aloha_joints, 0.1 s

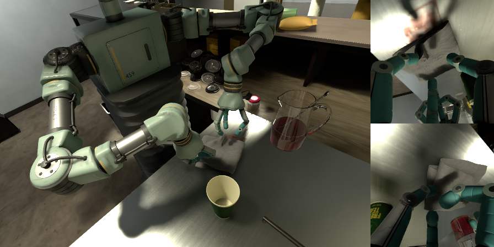R joints 72 25 -81 110 -130 97 133, 427 -11 981, -5 27 -96, -16 95 27, 10, tips 0 0 147, 17 10 109, -17 10 108. L joints 88 51 -103 129 -127 71 89, 418 149 1000, 17 -30 -94, 89 45 1, 53, tips 0 35 146, 29 -17 147, -30 -17 147. Torso joints 468. Camera 769 -218 1519, -65 35 -68, 59 79 -15
[1.544, 0.888, -1.800, 2.253, -2.216, 1.243, 1.548, 0.37, 0.000, 0.035, 0.146, 0.029, -0.017, 0.147, -0.030, -0.017, 0.147, 1.249, 0.442, -1.419, 1.912, -2.273, 1.692, 2.315, 0.07, 0.000, 0.000, 0.147, 0.017, 0.010, 0.109, -0.017, 0.010, 0.108, 0.468]

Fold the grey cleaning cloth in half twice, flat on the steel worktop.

[1.522, 0.952, -1.808, 2.284, -2.219, 1.127, 1.372, 0.40, 0.000, 0.036, 0.147, 0.031, -0.018, 0.147, -0.032, -0.018, 0.147, 1.242, 0.374, -1.414, 1.794, -2.263, 1.665, 2.273, 0.07, 0.000, 0.000, 0.147, 0.017, 0.010, 0.109, -0.017, 0.010, 0.108, 0.468]
